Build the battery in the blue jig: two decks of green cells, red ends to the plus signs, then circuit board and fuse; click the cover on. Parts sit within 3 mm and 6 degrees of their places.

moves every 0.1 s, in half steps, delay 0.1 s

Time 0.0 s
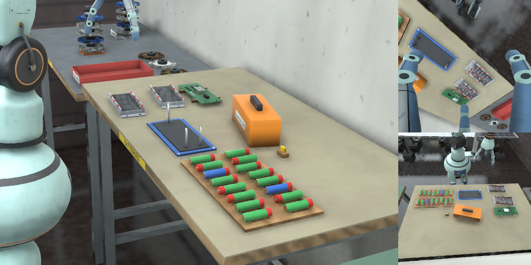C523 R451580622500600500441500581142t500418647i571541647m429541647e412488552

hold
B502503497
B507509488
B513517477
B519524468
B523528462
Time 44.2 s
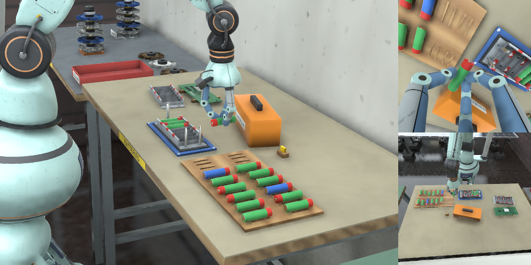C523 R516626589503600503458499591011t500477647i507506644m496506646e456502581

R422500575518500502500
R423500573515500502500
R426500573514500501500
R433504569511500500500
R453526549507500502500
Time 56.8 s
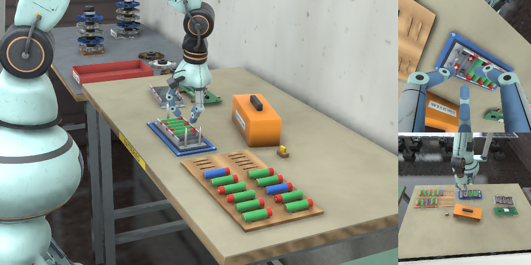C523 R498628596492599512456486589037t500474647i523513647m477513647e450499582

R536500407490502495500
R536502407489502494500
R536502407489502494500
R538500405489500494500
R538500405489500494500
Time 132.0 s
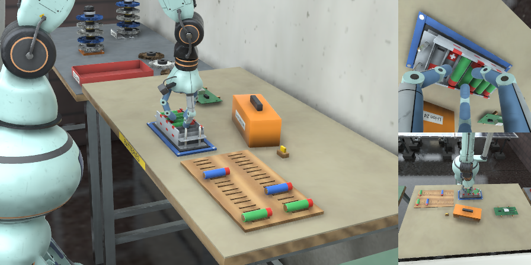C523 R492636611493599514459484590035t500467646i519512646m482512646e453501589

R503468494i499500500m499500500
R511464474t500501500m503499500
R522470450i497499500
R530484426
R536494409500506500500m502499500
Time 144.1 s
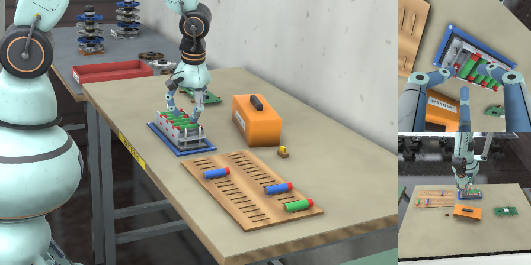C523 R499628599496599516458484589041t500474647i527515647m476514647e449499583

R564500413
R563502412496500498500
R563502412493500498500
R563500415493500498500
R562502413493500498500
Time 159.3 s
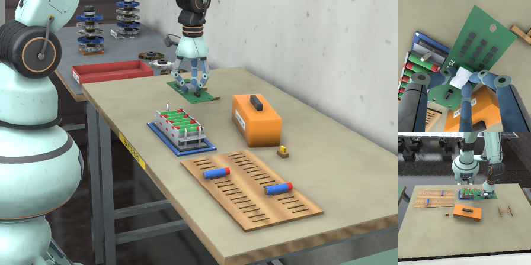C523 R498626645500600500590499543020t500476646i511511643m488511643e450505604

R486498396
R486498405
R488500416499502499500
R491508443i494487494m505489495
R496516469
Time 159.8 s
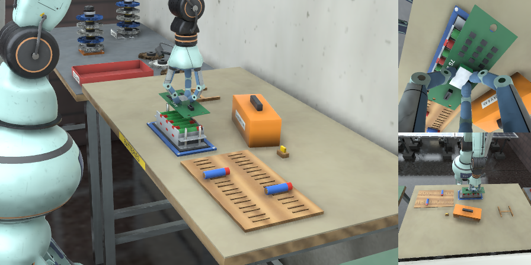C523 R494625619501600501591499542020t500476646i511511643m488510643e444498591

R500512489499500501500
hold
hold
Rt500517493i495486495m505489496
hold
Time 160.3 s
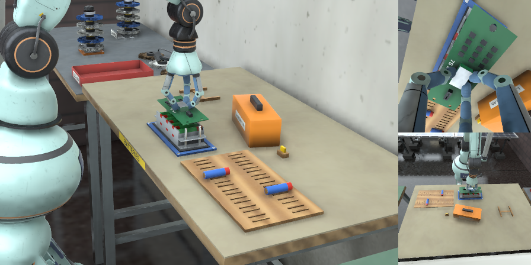C523 R494628614500600500591500542020t500476646i511510643m488510643e445498591

R499504501497500503500
R494508503497498506500i491491494m508492495
R496510504497498506500
R496510504497498506500
R496510501
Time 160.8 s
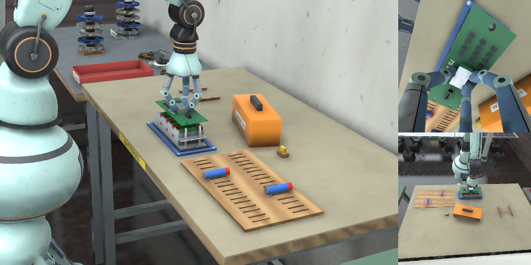C523 R493629615497600498590503543020t500476647i511511644m489510643e447499592

R497510500
R500510500499500501500
R500510500
R500512500
R500512500
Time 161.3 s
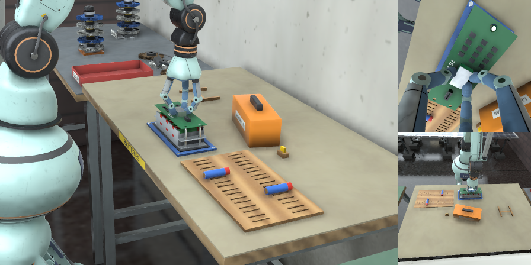C523 R492632615495600497590506543020t500476647i510511643m489511643e449501593

R500510500
R500506500
hold
hold
R500500500
R500502500t500512495i493492495m506493496
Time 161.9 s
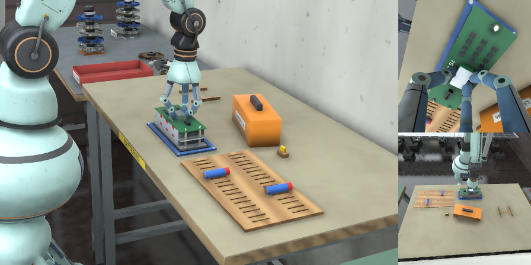C523 R492634615495600497590506543020t500476647i510511643m489511643e451502594

R500504500t500504499i498497499m502497499
Rt500499500i501501500m499501500
R500502500t500497500i503502500m497502500
Rt500495499i505502500m495502500
Rt500491500i515505502m486505502
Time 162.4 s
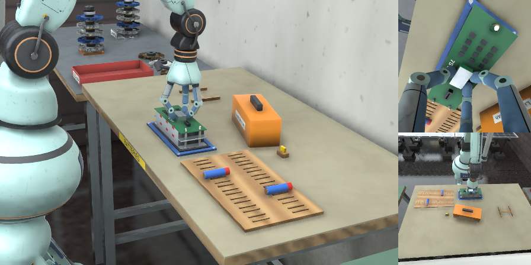C523 R492635615495600497590506543023t500474647i511512643m489512643e451502594

Rt500490500i516504503m485504503
Rt500493500i512503503m489503503
R500498500t500500499i510502502m491502502
R500486500t500503500i509502502m493501502
R500468500t500505500i500498501m501497501
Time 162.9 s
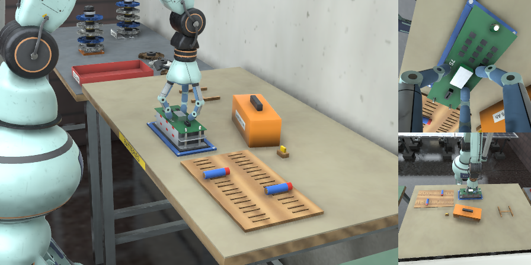C523 R492634615495600497590506543047t500465646i524516645m475516646e451502594

R504444499t500511501i491495501m509494501
R512430495t500511500m511494500
R535446484500508500500i493496500m504498500
R558474474500522500500t500505498i493496497m508496497
R571492470500546500500t500503500i496498499m503499499
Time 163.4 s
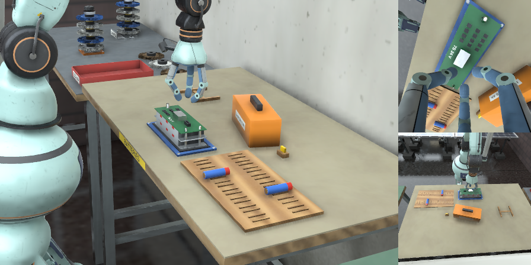C523 R496621613496600497591505541030t500477647i520512647m480511647e444497590

R571500470500568500500t500504498i493496497m507496497
R562502473500576497500t500509497i489493495m512493495
R555500474500578497500t500499501i502501501m499501501
R552500477500576497500t500502500i497498499m503498499
R550500478499576499500t500496503i506504504m493504504
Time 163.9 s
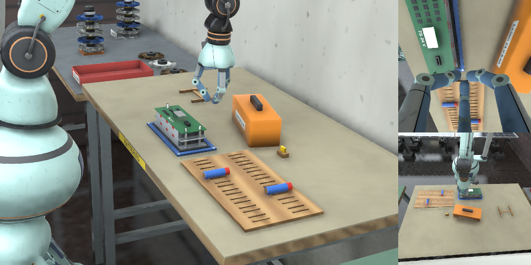C523 R515620605495600501597505475013t500483645i512507644m488507644e453502587

R546500479499578499500
R546500479499578499500t500498501
R545502481499578499500
R545502481499578499500
R545500481497576497500
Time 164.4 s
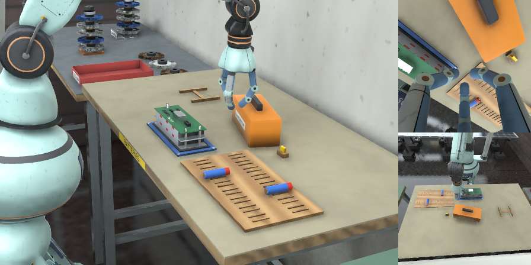C523 R528620600497600502555504417022t500481647i516510647m483509647e461506585

R545500481497576497500
R543500479499576499500
R545500481499578499500
R546502479499578499500
R549502479497578500500
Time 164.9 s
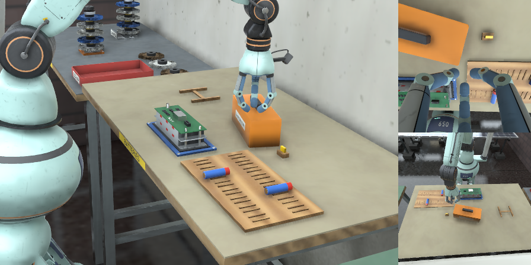C523 R540620594500600502485502401022t500481646i516510647m483510647e467511584

R550500478499576501500
R553502478500576500500
R555512477499576499500
R552524477497574500500
R536548483499558501500
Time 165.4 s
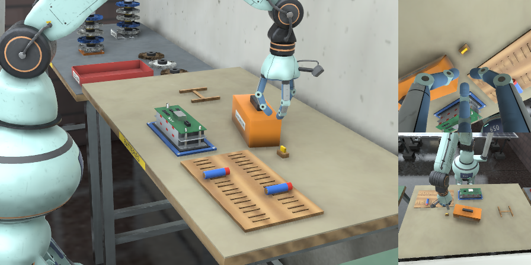C523 R554622588500600500423500436022t500481646i516510647m483510647e476520582

R517570492500538500500
R506564497499518499500
R500546500499506499500
R499522501
hold
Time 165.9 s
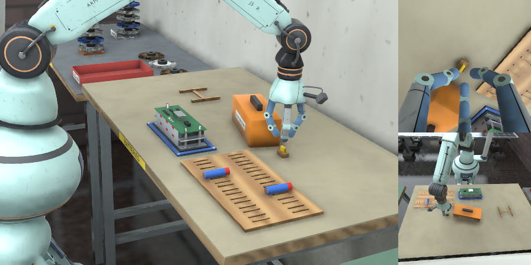C523 R558636586499600500410499457022t500481646i516510647m483510647e484530581

hold
hold
hold
R499516501501500499500
R497532503
R497540503
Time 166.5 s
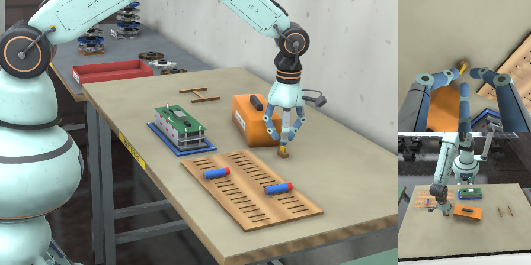C523 R558638586500600500410500457022t500481646i516510647m483510647e484530581

R500538503t500505500i495497500m505497500
R500524500
R500508500t500505500m505497499
R500502500t500505500i499499499m502499499
Rt500505500
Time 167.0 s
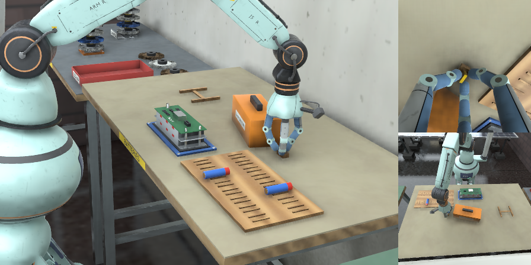C523 R558645587500600500410500457015t500486647i514508648m486508648e486534581

Rt500506497i490494495m510495495
hold
hold
Ri488494495m511494495
Rt500504498i487494494m513494494
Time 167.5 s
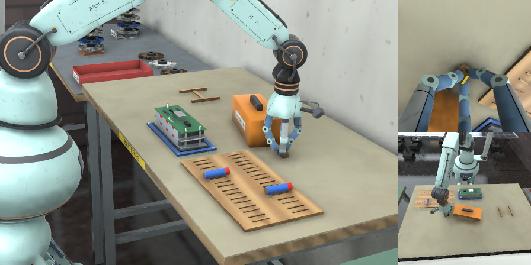C523 R558645587500600500410500457013t500489645i514507647m486507647e486534581

Rt500505497i486493493m514493493
Rt500506497i485492492m515493492
Rt500507496i484492491m516492491
Ri483491490m517491490
Rt500508496i482491490m518491490
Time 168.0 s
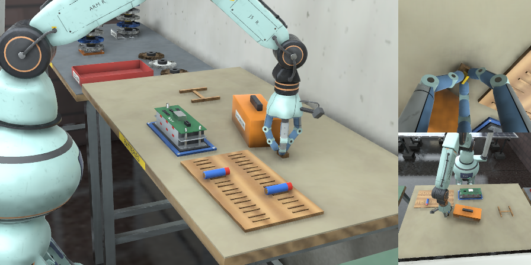C523 R558645587500600500410500457012t500490645i514507648m486507647e486534582

Rt500508496i481490489m519490489
Rt500509495i480490488m520490488
Rt500510495i479489487m521489487
Ri478488486m522489486
Rt500511494i477488485m523488485
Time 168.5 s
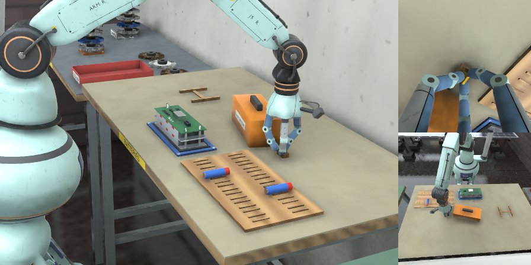C523 R558645587500600500410500457011t500491644i514507647m486507647e486534582

Rt500511493i476487484m524487484
hold
Rt500513493i474486483m526486483
Rt500513493i473486482m527486482
Rt500514492i472485480m528485480
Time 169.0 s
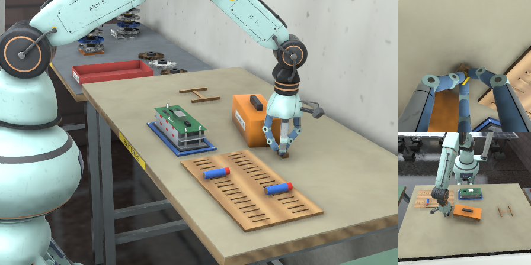C523 R557645587500600500410500457010t500492644i514507647m486507647e486534582

hold
Rt500515491i470484478m529484478
R503498500i469484477m530484477
R503484500t500516490i469483476m531483476
R503464500t500516489i468483475m532483475
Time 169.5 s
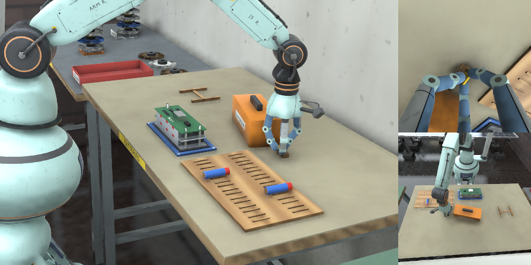C523 R558644587500600500410500456009t500492644i513507647m487507647e486534581

R501436501t500519487i472481477m525483480
R499416501t500523485i475483478m521484482
R497406500500496500500t500523485i474483477m521484481
R493410501501488501500i473482476m522484480
R476432506501464501500t500524484i472482475m522483479
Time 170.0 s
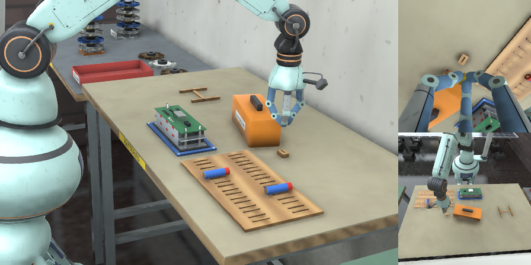C523 R557624587501600500411501454001t500490645i507506644m497505642e481525581

R457460512499436501500t500525483i471482474m523483478
R448480515499424501500i470481473m524482477
R449494512500422500500t500526482i470481472m524482476
R453500511500422500500t500526481i469481470m525482474
R456500511500424500500t500527481i469480470m526481474
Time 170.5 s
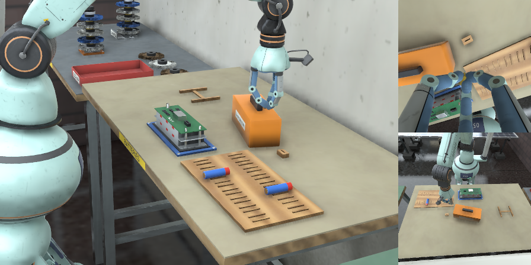C523 R545616590500600500454501411001t500490645i507506644m498505642e471514582

R457500512500422500500t500528480i468480469m526481473
R458500511499422501500t500528479i467480467m527480471
R458498511499422501500i467479466
R460500510501424501500t500529478i466479465m528480469
R460500510501422501500i466479464m528479468
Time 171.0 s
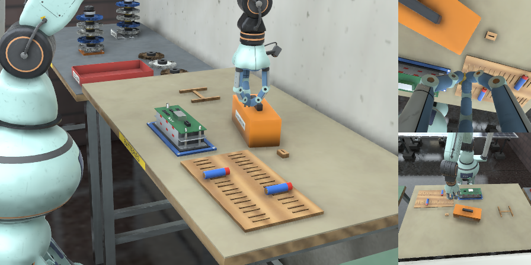C523 R534616593500600500525500403001t500490644i507506644m498506642e463507583

R460500510500422500500t500530477i465478463m529479467
R460500510500424500500
R458498511499422501500
R458498511500424500500
R457500510500424500500
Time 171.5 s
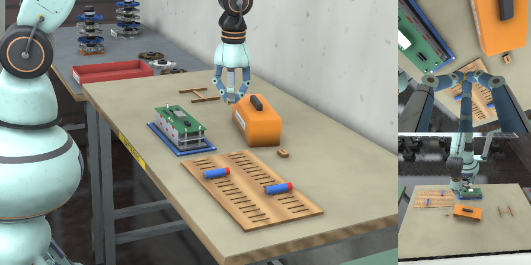C523 R523616596500600500584500445001t500490644i507505644m498506642e456502584

R456500511500422500500
R453500514500422500500
R450500514500424500500
R446498512499426501500
R440500515500438503500
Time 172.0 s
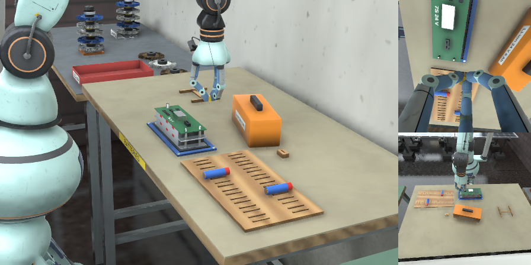C523 R509616599501600500599499515001t500490644i507505644m498506642e447498584

R438506516501454501500
R456526511500474500500
R477546505
R494550503
R500540500
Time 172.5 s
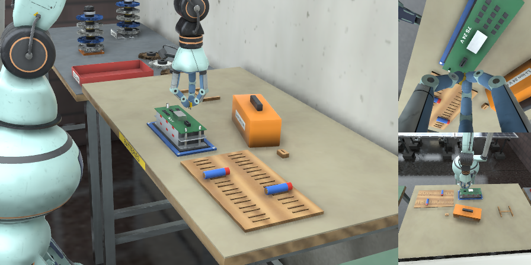C523 R498622602501600500590499543001t500490644i507505644m498506642e442496585

R500522500
hold
hold
R494512500507502502500
R491524502514502503500
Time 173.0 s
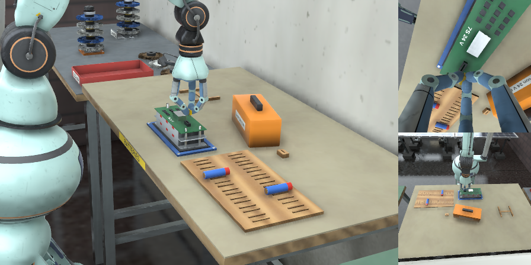C523 R498627602500600500590500543001t500490644i507505644m498506642e446498586

R493522501510502502500
R497512500
R500510500501500499500
R500514500
R500518500
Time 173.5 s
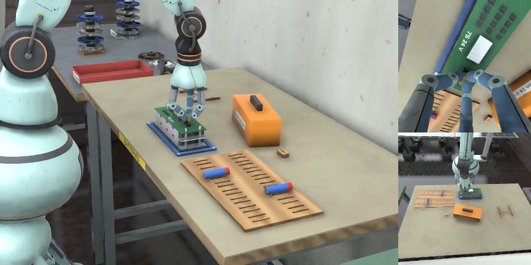C523 R497632602500600507591498542001t500490644i508505644m498506642e449499586

R500522500
R500524500
R501526499
R501526499
Rm528479468
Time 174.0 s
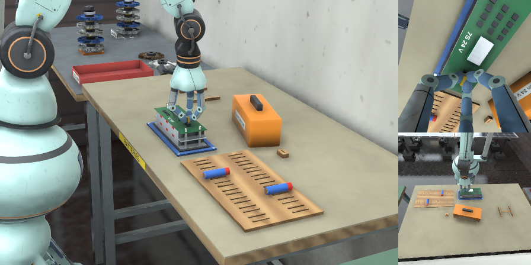C523 R497633603500600507591497541000t500491644i508505643m499506641e450500586

Ri465479465
hold
hold
hold
hold
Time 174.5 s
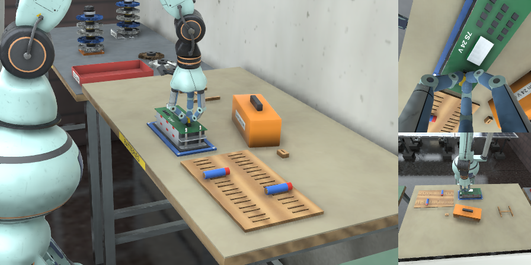C523 R497633602500600507591497541000t500490644i507505643m498505641e451500586

hold
hold
hold
hold
hold
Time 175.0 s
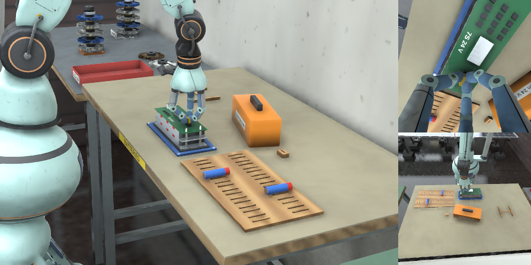C523 R497634602500600507591497541000t500490644i507505643m498506641e451500586

hold
hold
hold
hold
hold
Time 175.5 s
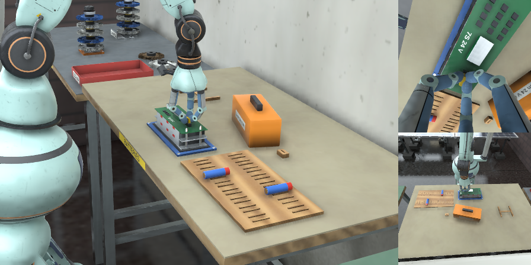C523 R497634602500600507591497541000t500490644i507505643m498506641e451500586

hold
hold
hold
hold
hold
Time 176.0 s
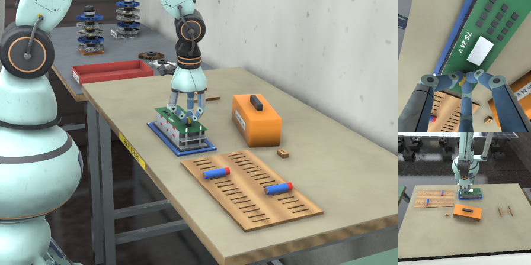C523 R497634602500600507591497541000t500490644i507505643m498506641e451500586

hold
hold
hold
hold
hold
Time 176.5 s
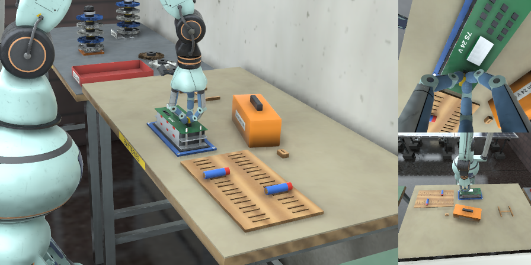C523 R497634602500600507591497541000t500490644i507505643m498506641e451500586

hold
hold
hold
hold
hold
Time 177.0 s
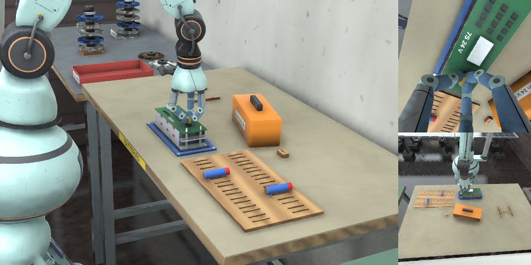C523 R497634602500600507591497541000t500490644i507505643m498506641e451500586

R497508500
R497498500t500523485i472483477m523483478
R499496501t500508496i489493494m509493494
Rt500499500i500500499m500500499
Rt500497500i502501499m498501500
